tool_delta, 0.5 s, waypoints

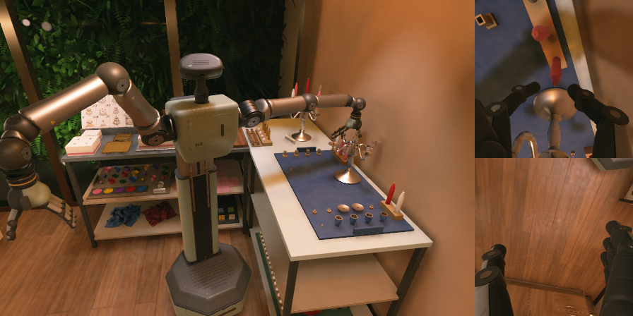R -546 553 600, 0 100 0, 89 0 45, 126, tips 0 -75 145, 23 74 147, 0 74 147, -23 74 147. L 702 731 1580, -3 100 3, 95 4 -30, 36, tips 0 28 145, 23 -102 129, 0 -26 147, -23 -101 131. Base. Camera 914, 0 48 88, 100 -1 0

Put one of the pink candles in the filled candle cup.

R500500500500500500500 L501503546500500500499t500500500i500500501m500500500r500498498 B500500500
